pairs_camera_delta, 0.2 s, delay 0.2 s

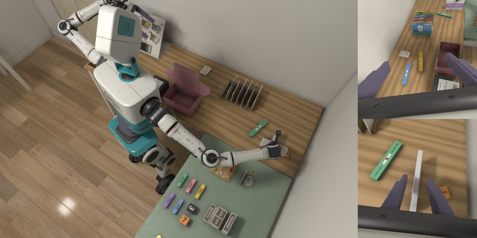R 542 128 1370, 37 -10 92, 86 40 -31, 45. L -178 -544 1436, 79 46 42, -23 84 -49, 128. Base. Camera 1382, -6 -51 -86

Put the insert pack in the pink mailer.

R: position x=+10 y=+6 z=+33 rotation rx=-0.1 ry=+0.1 rz=+0.0 | L: position x=+0 y=+0 z=+0 | base forward=+0 left=+0 turn_left=+0.0
